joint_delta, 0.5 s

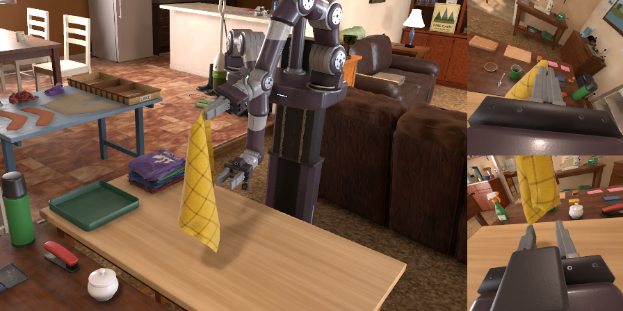R joints -50 82 46 57 41 -90 4, 450 51 1007, 98 16 -8, 16 -99 0, 38. L joints -10 18 42 97 -1 -50 -166, 608 93 1305, 94 -17 -29, -11 -97 23, 2. Torso joints 981. Base. Camera 1546 858 1711, -75 -53 -40, -60 80 5

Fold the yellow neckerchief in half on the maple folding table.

L498498500502502500499498
